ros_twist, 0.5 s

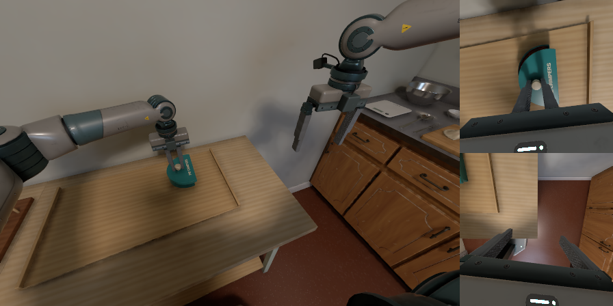R 466 -361 282, 0 0 -100, 0 -100 0, 128. L 670 77 83, 0 0 -100, 14 -99 0, 24. Base. Camera 138 -21 591, 73 -17 -66, -23 -97 0

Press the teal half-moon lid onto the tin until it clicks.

right_twist: {linear: {x: 0.000, y: 0.000, z: 0.000}, angular: {x: 0.00, y: 0.00, z: 0.00}}
right_gripper: {position: 0.128}
left_twist: {linear: {x: 0.009, y: 0.005, z: -0.002}, angular: {x: 0.00, y: 0.00, z: 0.00}}
left_gripper: {position: 0.015}
cmd_vel: {linear: {x: 0.000, y: 0.000}, angular: {z: 0.000}}
